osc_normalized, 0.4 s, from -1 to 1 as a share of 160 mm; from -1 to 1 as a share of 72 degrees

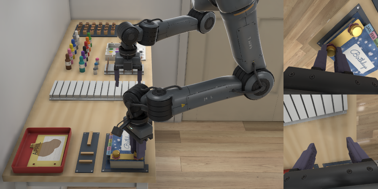R 295 -84 123, 0 1 -100, -100 0 0, 75. L 251 257 66, 0 0 -100, 60 -80 0, 22. Base. Camera 232 1183 872, 1 -84 -54, -100 -1 1

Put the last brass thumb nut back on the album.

[0.000, 0.000, 0.000, 0.000, 0.000, 0.000, -0.60, -0.002, 0.002, -0.001, 0.001, -0.002, -0.614, 1.00, 0.000, 0.000, 0.000]
